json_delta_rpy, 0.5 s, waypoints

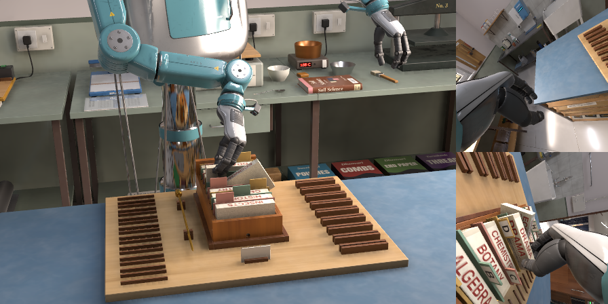R 414 -180 131, -17 -45 -87, 94 -35 0, 13, tips 17 33 123, 18 61 126, 4 60 125. L 423 401 281, 0 0 -100, -100 0 0, 29, tips 15 -25 124, 21 -69 125, 4 -69 125. Base. Camera 1504 -1012 690, -73 58 -36, 63 78 -3

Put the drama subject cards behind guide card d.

{"right": {"position": {"x": -0.1, "y": 0.7, "z": -5.6}, "rotation": {"roll": 0.2, "pitch": -0.1, "yaw": 0.1}, "grip": 0.01, "thumb": {"thumb_x": 3.9, "thumb_y": 34.0, "thumb_z": -17.0}, "index": {"index_x": 1.6, "index_y": -26.5, "index_z": -11.8}, "middle": {"middle_x": 0.7, "middle_y": -12.3, "middle_z": -5.7}}, "left": {"position": {"x": -0.2, "y": -0.4, "z": -0.3}, "thumb": {"thumb_x": 0.1, "thumb_y": 0.1, "thumb_z": 0.0}, "index": {"index_x": 0.0, "index_y": -0.1, "index_z": 0.0}, "middle": {"middle_x": 0.0, "middle_y": 0.5, "middle_z": 0.0}}}
